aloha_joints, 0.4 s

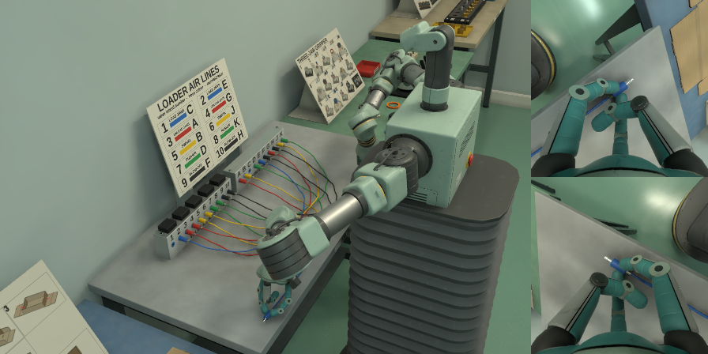R joints 83 54 -119 138 -156 118 148, 289 -338 19, -6 -41 -91, 13 90 -42, 17, tips 0 27 99, 11 2 143, -11 3 143. L joints 83 75 -118 136 -164 111 123, 287 438 19, 1 42 -91, 0 91 42, 17, tips 0 -27 100, 11 -3 143, -11 -2 143. Torso joints 396. Base. Camera -312 1406 1160, 43 -72 -54, -87 -49 -5
[1.448, 1.302, -2.060, 2.372, -2.855, 1.935, 2.144, 0.12, 0.000, -0.027, 0.100, 0.011, -0.003, 0.143, -0.011, -0.002, 0.143, 1.453, 0.950, -2.069, 2.405, -2.716, 2.053, 2.577, 0.12, 0.000, 0.027, 0.099, 0.011, 0.002, 0.143, -0.011, 0.003, 0.143, 0.396, 0.000, 0.000, 0.000]

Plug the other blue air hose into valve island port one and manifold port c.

[1.518, 1.320, -2.047, 2.417, -2.833, 2.015, 2.070, 0.02, 0.000, -0.027, 0.099, -0.003, 0.000, 0.135, 0.003, 0.000, 0.136, 1.513, 0.950, -2.054, 2.451, -2.677, 2.099, 2.553, 0.02, 0.000, 0.027, 0.100, -0.003, 0.001, 0.135, 0.003, -0.001, 0.135, 0.396, 0.000, 0.000, 0.000]
